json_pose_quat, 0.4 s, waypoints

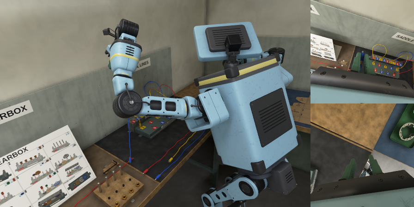R 381 -314 157, 15 -10 -98, -58 -82 -1, 40. L 393 504 519, 60 23 -76, 36 -93 0, 11. Base. Camera -524 823 760, 78 -46 -44, -54 -84 -8
{"right": {"position": [0.381, -0.314, 0.157], "rotation": [0.024, 0.949, -0.303, 0.087], "gripper": 0.040}, "left": {"position": [0.393, 0.504, 0.519], "rotation": [0.064, -0.923, -0.172, -0.337], "gripper": 0.011}, "base": [0.000, 0.000, 0.000]}

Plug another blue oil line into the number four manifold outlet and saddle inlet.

{"left": {"position": [0.384, 0.425, 0.531], "rotation": [0.030, -0.937, -0.075, -0.340], "gripper": 0.000}}
